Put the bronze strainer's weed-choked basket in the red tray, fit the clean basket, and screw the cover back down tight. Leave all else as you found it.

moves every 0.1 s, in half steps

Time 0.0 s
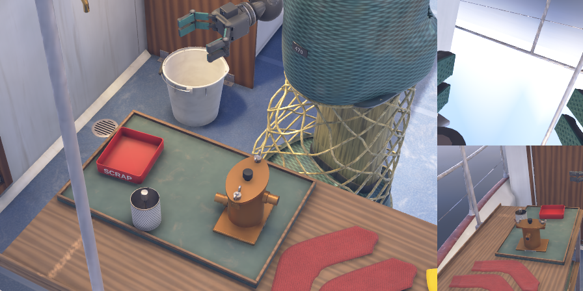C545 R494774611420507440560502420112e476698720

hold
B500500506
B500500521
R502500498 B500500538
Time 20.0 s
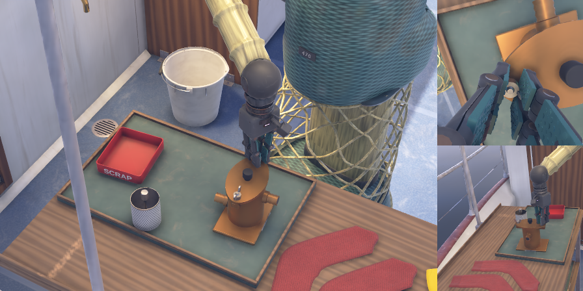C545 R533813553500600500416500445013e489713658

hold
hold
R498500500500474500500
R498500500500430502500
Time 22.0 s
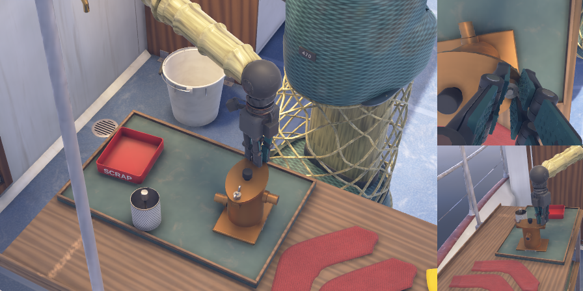C545 R533813553500600500574500567013e462752651

R494502503500394500500
R494502503500394502500
R496502502498392502500e489538493
R496502502498394502500
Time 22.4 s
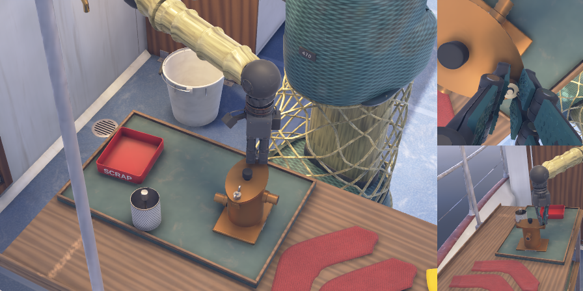C545 R533813553500600500504500600013e459759650

R494502503500394502500
R494502503500394502500
R494502503500394502500
R494502503498394502500
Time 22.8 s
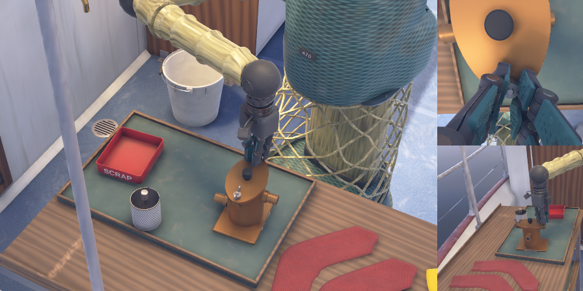C545 R533813553500600500432500573013e458765648

R494502503498396502500e494528497
R494502501500398502500
R494502501500398502500
R496502500498398502500
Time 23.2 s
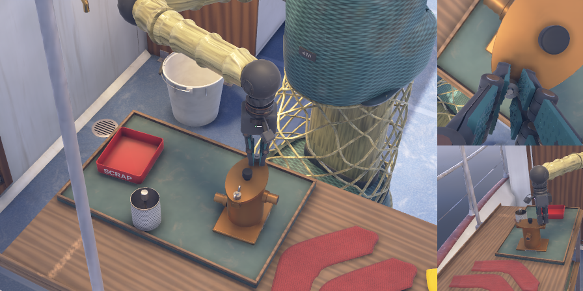C545 R533813553500600500400500504013e458770647

R494502503500400502500e496526496
R494502503500408500500
R496502500500444500500
hold
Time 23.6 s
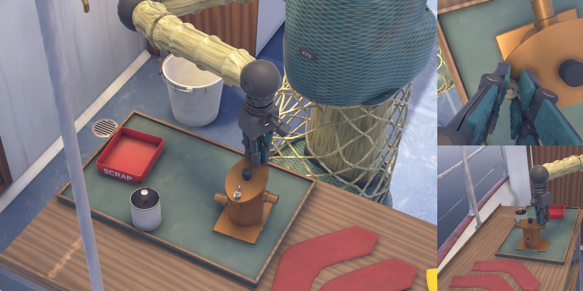C545 R533812553501600500416501445013e457774646

hold
R496502500500500502532
hold
hold
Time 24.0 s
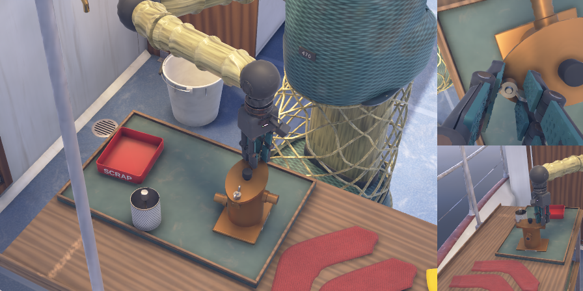C545 R532813553500600500416500445036e457774646

hold
hold
R500500500500526500500
R500500500500568500500
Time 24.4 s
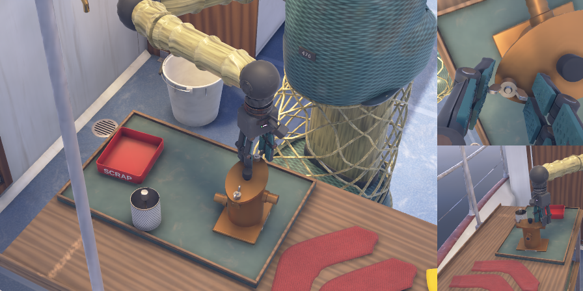C545 R532813553500600500409500458045e457774647

R500500502500594500500
R502500502500600500500e501482506
R500498500500600500500
R500498498502600500500
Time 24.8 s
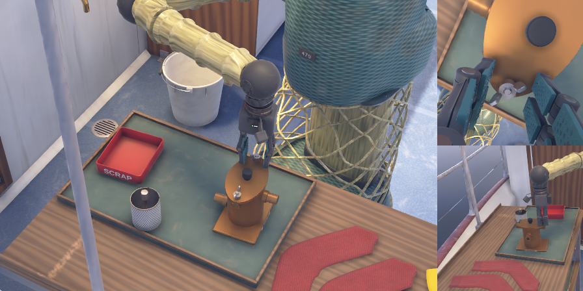C545 R532813553500600500405500531045e458769648

R500498500502600498500
R502500500500602500500e501482506
R500500500500606500500
R500500500500606500500
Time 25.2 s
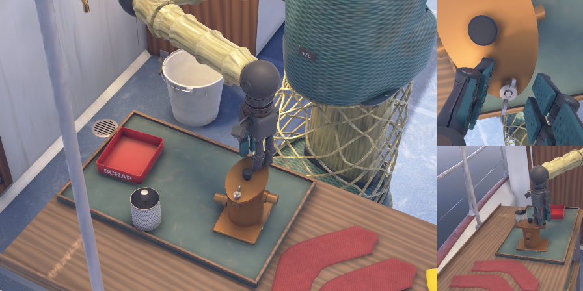C545 R532813553500600500454500589045e458764649

R500498500500606500500
R502498500500606498500
R500500500500606498500e507474505
R500500500502606500500
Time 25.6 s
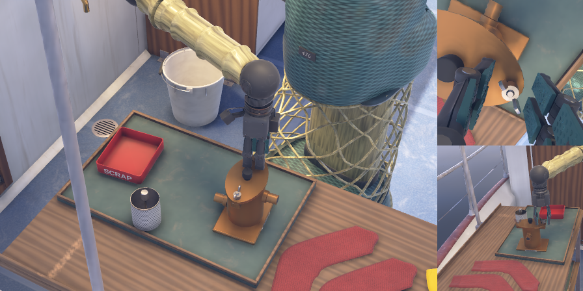C545 R532813553500600500522500597045e460758650

R500500502502606500500
R502496500500606500500
R502498500500604500500e509470507
R502498500500606498500
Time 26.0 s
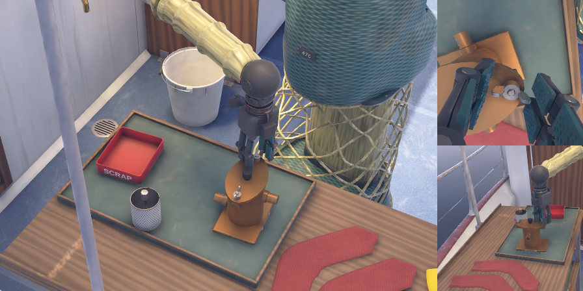C545 R533813553500600500590500543045e462750652

R502500500500606498500
R500498500500604500500
R502498500502604500500
R502500500502606500500
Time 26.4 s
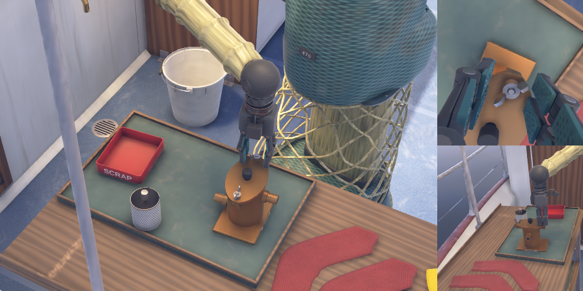C545 R533813553500600500594500465045e465742653

R500500500500604500500e519464506
R500498500500606500500
R500498500500608498500
R502498500500610500500
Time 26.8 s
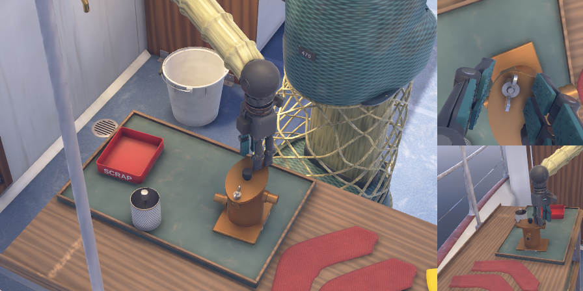C545 R532813553500600500549500413045e470733655

R502500500502610500500
R502500500502612498500
R502498500500612498500
R502498500500610500500
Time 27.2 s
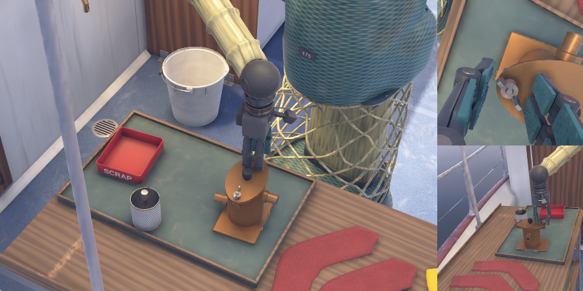C545 R532813553500600500458500409045e479722657

R502498500502610500500
R500498500502596500500
R500498500500554500500
hold
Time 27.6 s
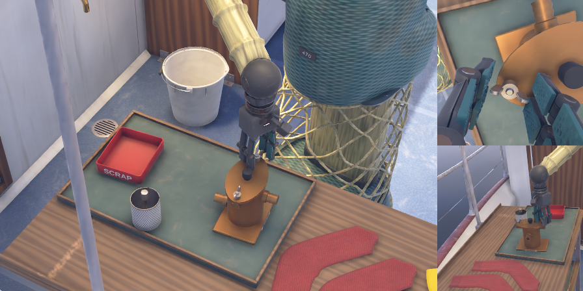C545 R533813553500600500416500445045e488713658

R500500500500502500500
hold
hold
R500500500500500500460
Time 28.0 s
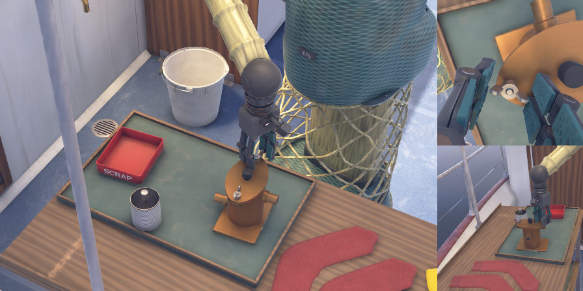C545 R532813553500600500416500445044e488713658

R500500500500500500460
R500500500500500500461
hold
hold
hold
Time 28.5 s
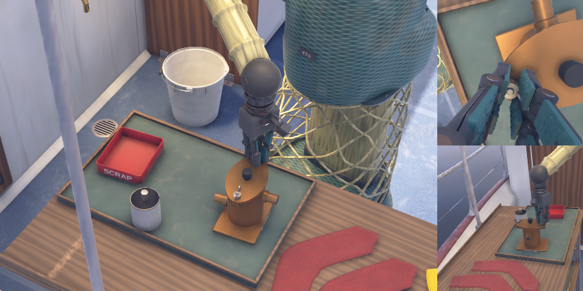C545 R532813554500600500416500446013e488713658

R502500500500486500500
R500500500500444500500
R500500500498406500500
R500500500498390500500
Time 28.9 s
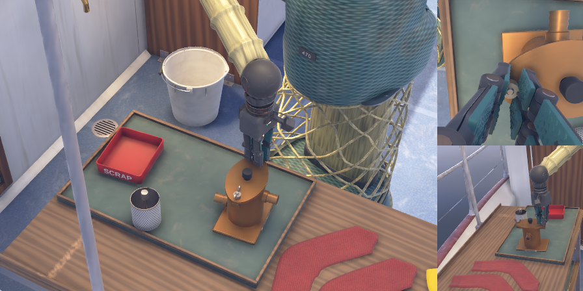C545 R533813553500600500442500418013e483718657

R500500500498388500500
R500500500498388500500
R500500500498388500500
R498500500498388500500
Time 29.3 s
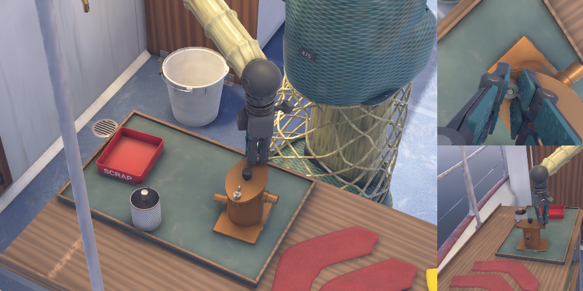C545 R533813553500600500523500403013e474728656

R498500500498390500500
R498500500498392500500
R498500500498392500500
R498500500498394500500
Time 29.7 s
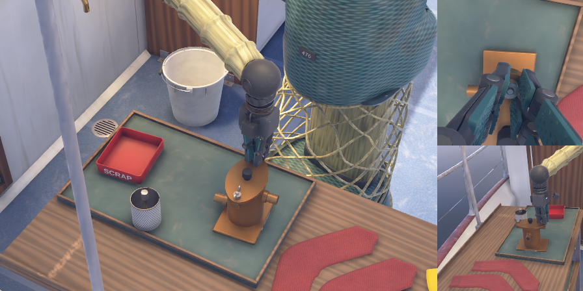C545 R533813553500600500587500450013e467738654

R498500500498396500500
R498500500498396500500
R498500500498394500500
R498500500500394500500e483544491
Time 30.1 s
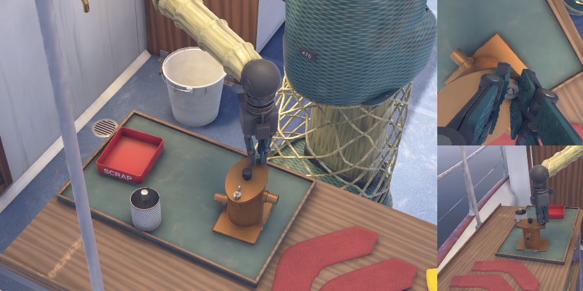C545 R533813553500600500596500527013e463747653

R498500500498394502500
R498502500498394500500
R498502500500394500500
R496502500500394500500
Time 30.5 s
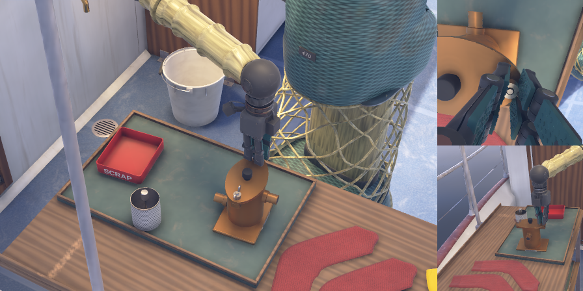C545 R533812553500600500547500588013e461755651

R496502500498394500500
R496502500498396502500e491534493
R496502500498396502500
R496502500498394500500
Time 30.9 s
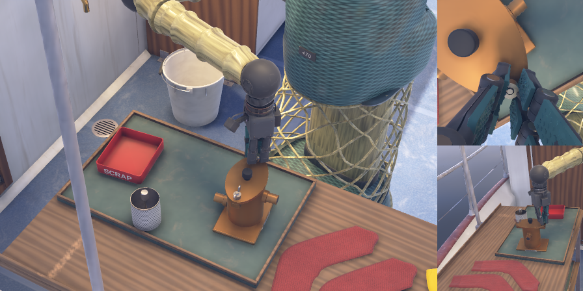C545 R533812553500600500471500596013e459762649

R496502500498394500500
R496502500498396502500
R496502500500398502500e497528492
R496502500500398502500
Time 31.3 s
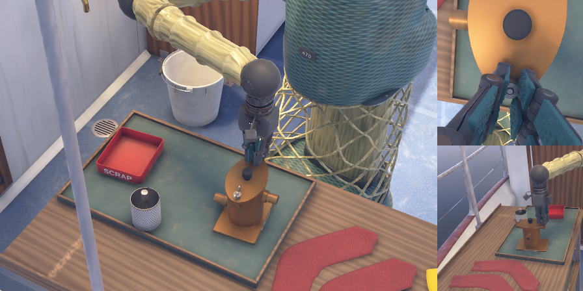C545 R533812553500600500411500546013e458768648

R496502500498398500500
R496502500498400500500
R496502500498400502500
R496502500498402502500e498522496
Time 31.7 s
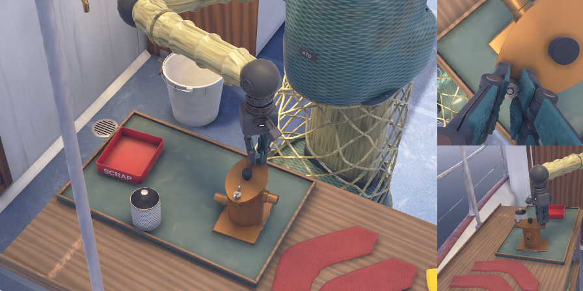C545 R533812553501600500404501472013e457772647

R496502500500434502500
R496502500500472502500
hold
hold
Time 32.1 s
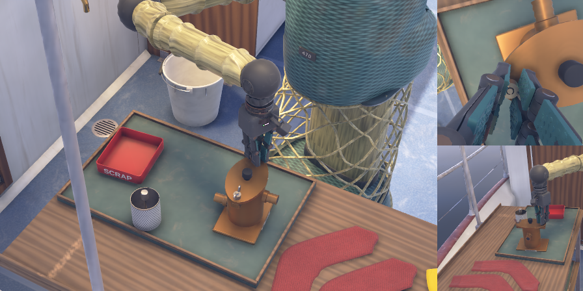C545 R533812553500600500417500445013e457774646

R496502500500502500532
hold
hold
R500500502500500502500
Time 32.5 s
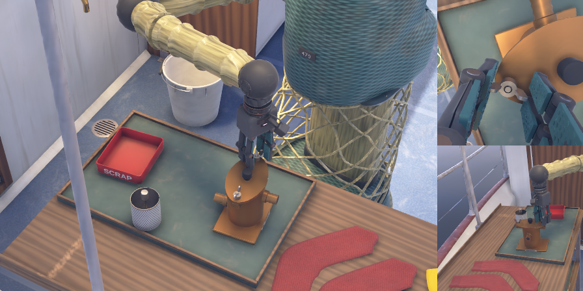C545 R532813553501600500416501445046e457775647

R502498502500502502500
R502498500500534500500
R500500500500576500500
R500500500500596500500e500484504
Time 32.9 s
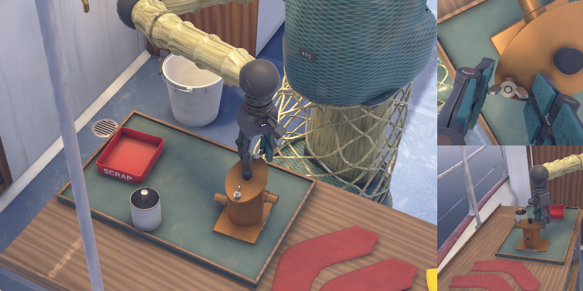C545 R532812553500600500408500461045e457772647

R502500500500600500500
R502500500502600500500
R500498500502600500500
R500500500500602500500
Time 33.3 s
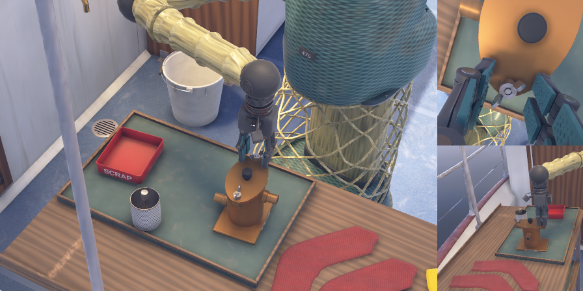C545 R533813553500600500410500543045e458767648

R500498500500604500500e501480508
R502500500500604498500
R502500500500604498500
R500498500502606500500
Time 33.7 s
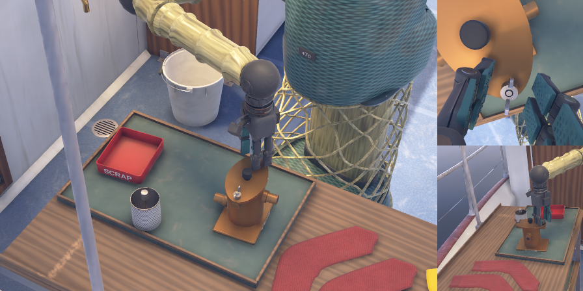C545 R533813553500600500458500591045e459762649

R500498500502606500500
R500500500500604500500e505474508
R502500500500606500500
R500498500500606500500
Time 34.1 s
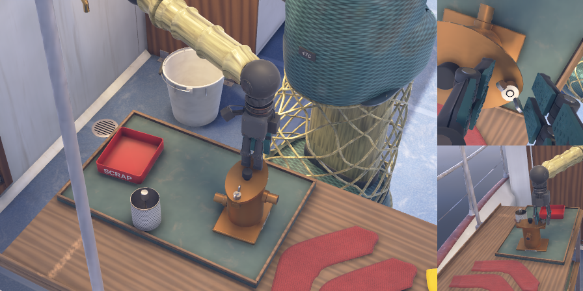C545 R533813553500600500536500593045e460756651

R502498500500606500500
R502500502500604500500
R500500500500606498500e511470507
R500498500500606498500
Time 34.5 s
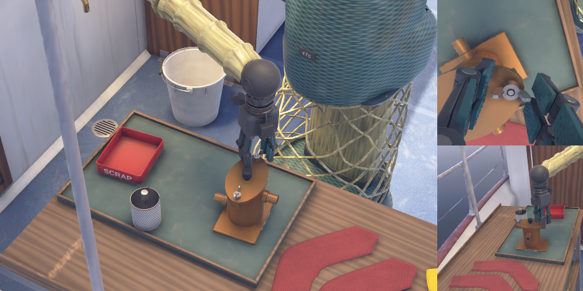C545 R532813553500600500595500530045e463748652

R502498500502606498500
R502498500502604500500
R502500500500604500500
R502500500500606500500e519462508
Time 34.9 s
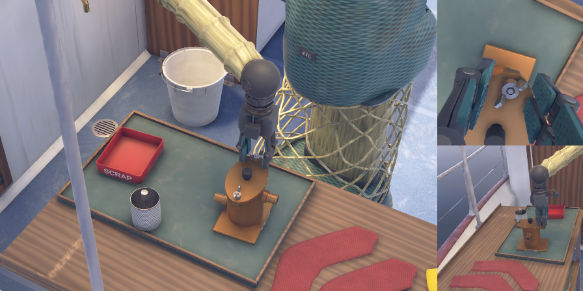C545 R533813553500600500588500453045e467739654

R500498500500606500500
R500498500502608500500
R502498500502610498500
R502498500500610500500
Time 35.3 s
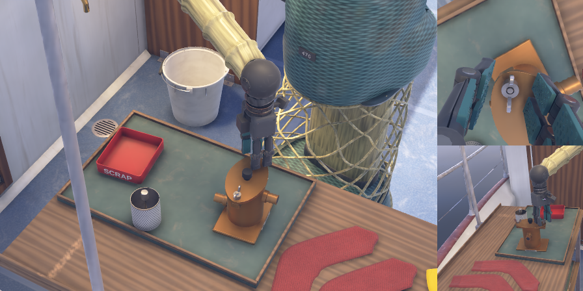C545 R533813553500600500526500404045e473730656

R500500500500612500500
R502498500500612500500
R502498500502610500500
R502498500502610498500
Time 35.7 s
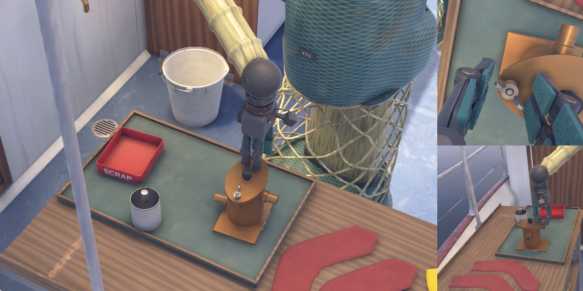C545 R533813553500600500446500416045e483718657

R500500500500590498500
R500500500500546500500
hold
hold
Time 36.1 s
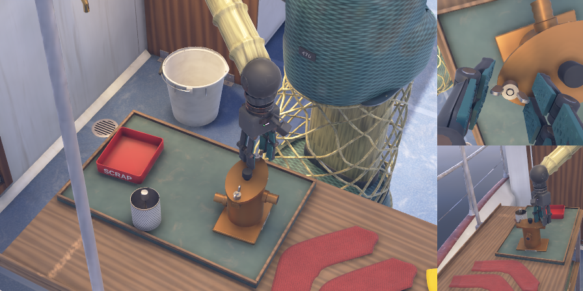C545 R533813553500600500416500446045e488713658

R500500500
R500498500500500500460
R500500500500500500460
R500500500500500500460
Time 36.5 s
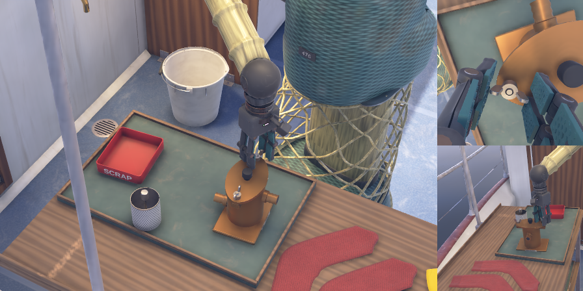C545 R532813553500600500416500445033e488713658

R500500500500500500467
hold
hold
R502500498500478500500
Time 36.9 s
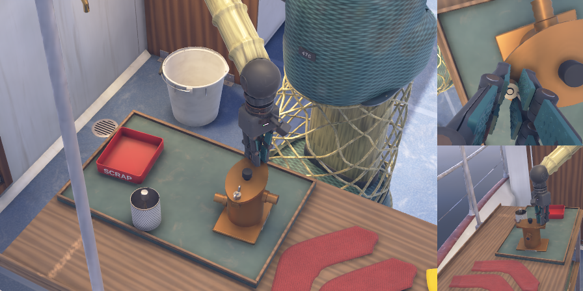C545 R532813554500600500416500445013e488713658

R502500500498434502500
R500500500498402500500
R500500500498390500500
R500500500498388500500
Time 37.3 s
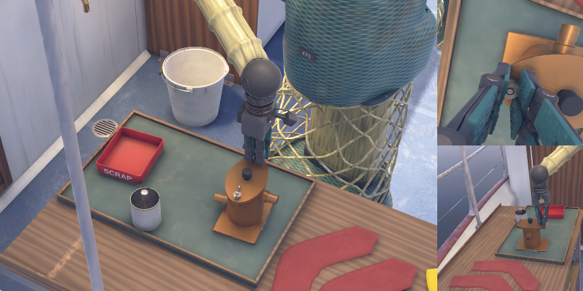C545 R532813554500600500455500411013e480721657

R500500500498388500500
R500500500498388500500
R500500500498388500500
R500500500500390500500
